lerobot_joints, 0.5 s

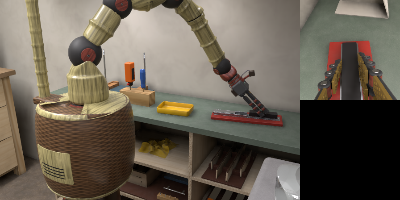R joints 38 38 33 75 -98 28 -50, 564 -581 874, 13 -70 -71, -98 -20 1, 32. Torso joints 259. Base. Camera -847 -811 1398, 81 48 -33, 50 -86 -2
{"j1.pos": 38.0, "j2.pos": 38.3, "j3.pos": 33.4, "j4.pos": 75.1, "j5.pos": -97.8, "j6.pos": 28.1, "j7.pos": -50.2, "grip.pos": 24, "t1.pos": 258.9, "forward.pos": 0.0, "left.pos": 0.0, "turn_left.pos": 0.0}

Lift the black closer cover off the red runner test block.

{"j1.pos": 39.1, "j2.pos": 33.7, "j3.pos": 32.2, "j4.pos": 79.2, "j5.pos": -95.6, "j6.pos": 27.1, "j7.pos": -53.6, "grip.pos": 0, "t1.pos": 259.0, "forward.pos": 0.0, "left.pos": 0.0, "turn_left.pos": 0.0}
